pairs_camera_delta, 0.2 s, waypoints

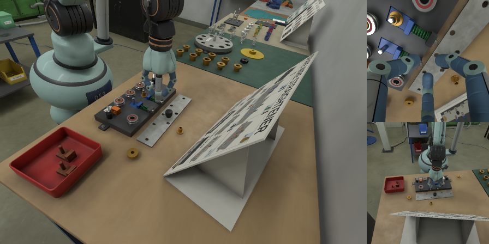R -78 -88 587, -13 72 69, 89 39 -24, 27, tips 0 -21 147, 18 10 146, -19 11 147. Base. Camera 423, 12 -72 -68

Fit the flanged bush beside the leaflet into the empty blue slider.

position x=+62 y=+59 z=-39 rotation rx=-0.1 ry=+0.5 rz=+0.1 grip=+1 thumb thumb_x=+0 thumb_y=-1 thumb_z=+0 index index_x=+0 index_y=+0 index_z=+0 middle middle_x=+0 middle_y=+0 middle_z=+0 | base forward=+0 left=+0 turn_left=+0.0
